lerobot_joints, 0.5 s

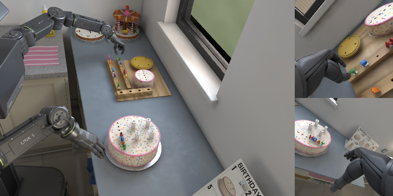R joints 130 72 -120 130 72 -69 61, 462 -259 1133, 0 0 -100, 100 0 0, 81, tips 13 -10 103, 18 89 104, 3 90 105, -11 90 102, -24 88 86. L joints 96 75 -119 58 108 -34 -6, 526 635 975, 0 0 -100, -96 -27 0, 10, tips 13 -23 104, 12 -56 106, 6 -36 62, -9 -34 56, -18 -33 50. Torso joints 784. Base. Camera 564 -818 1909, 10 74 -67, 99 -2 12
{"right_j1.pos": 129.6, "right_j2.pos": 71.9, "right_j3.pos": -120.0, "right_j4.pos": 130.0, "right_j5.pos": 72.0, "right_j6.pos": -68.6, "right_j7.pos": 61.4, "right_grip.pos": 100, "right_thumb_x.pos": 12.5, "right_thumb_y.pos": -10.4, "right_thumb_z.pos": 103.3, "right_index_x.pos": 17.7, "right_index_y.pos": 89.0, "right_index_z.pos": 104.3, "right_middle_x.pos": 3.3, "right_middle_y.pos": 89.6, "right_middle_z.pos": 105.3, "right_ring_x.pos": -10.5, "right_ring_y.pos": 89.9, "right_ring_z.pos": 102.2, "right_little_x.pos": -23.7, "right_little_y.pos": 87.8, "right_little_z.pos": 85.8, "left_j1.pos": 96.1, "left_j2.pos": 75.0, "left_j3.pos": -119.3, "left_j4.pos": 58.1, "left_j5.pos": 108.4, "left_j6.pos": -34.4, "left_j7.pos": -6.4, "left_grip.pos": 13, "left_thumb_x.pos": 13.1, "left_thumb_y.pos": -23.3, "left_thumb_z.pos": 104.1, "left_index_x.pos": 12.5, "left_index_y.pos": -56.3, "left_index_z.pos": 105.8, "left_middle_x.pos": 5.6, "left_middle_y.pos": -36.2, "left_middle_z.pos": 62.1, "left_ring_x.pos": -8.5, "left_ring_y.pos": -33.8, "left_ring_z.pos": 55.6, "left_little_x.pos": -17.9, "left_little_y.pos": -32.8, "left_little_z.pos": 50.0, "t1.pos": 783.6, "forward.pos": 0.0, "left.pos": 0.0, "turn_left.pos": 0.0}

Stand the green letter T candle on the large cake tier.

{"right_j1.pos": 129.6, "right_j2.pos": 71.9, "right_j3.pos": -120.0, "right_j4.pos": 130.0, "right_j5.pos": 72.0, "right_j6.pos": -68.6, "right_j7.pos": 61.4, "right_grip.pos": 100, "right_thumb_x.pos": 12.5, "right_thumb_y.pos": -10.3, "right_thumb_z.pos": 103.3, "right_index_x.pos": 17.8, "right_index_y.pos": 89.0, "right_index_z.pos": 104.3, "right_middle_x.pos": 3.3, "right_middle_y.pos": 89.6, "right_middle_z.pos": 105.3, "right_ring_x.pos": -10.6, "right_ring_y.pos": 89.9, "right_ring_z.pos": 102.2, "right_little_x.pos": -23.7, "right_little_y.pos": 87.8, "right_little_z.pos": 85.8, "left_j1.pos": 95.7, "left_j2.pos": 74.8, "left_j3.pos": -119.4, "left_j4.pos": 58.4, "left_j5.pos": 108.1, "left_j6.pos": -33.8, "left_j7.pos": -5.8, "left_grip.pos": 13, "left_thumb_x.pos": 13.1, "left_thumb_y.pos": -23.3, "left_thumb_z.pos": 104.1, "left_index_x.pos": 12.4, "left_index_y.pos": -55.3, "left_index_z.pos": 105.9, "left_middle_x.pos": 5.5, "left_middle_y.pos": -36.3, "left_middle_z.pos": 62.3, "left_ring_x.pos": -8.8, "left_ring_y.pos": -34.0, "left_ring_z.pos": 54.9, "left_little_x.pos": -17.7, "left_little_y.pos": -32.8, "left_little_z.pos": 50.2, "t1.pos": 783.6, "forward.pos": 0.2, "left.pos": -0.2, "turn_left.pos": 0.0}
